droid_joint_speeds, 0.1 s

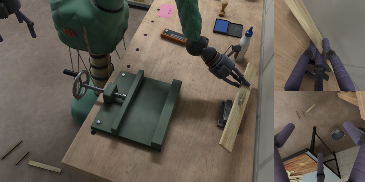R joints -31 38 6 70 -17 78 37, 549 63 301, 0 0 -100, 0 100 0, 102. L joints 59 2 64 58 -131 35 49, 314 816 81, 9 87 -49, 5 48 87, 16. Torso joints 264. Camera 996 627 785, -58 -21 -79, -34 94 0

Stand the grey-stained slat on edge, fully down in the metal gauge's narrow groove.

[0.00, 0.00, 0.00, 0.00, 0.00, 0.00, 0.00, 0.00, -0.02, 0.42, -1.10, 0.54, 1.69, -0.31, -1.51, 1.00, 0.000]
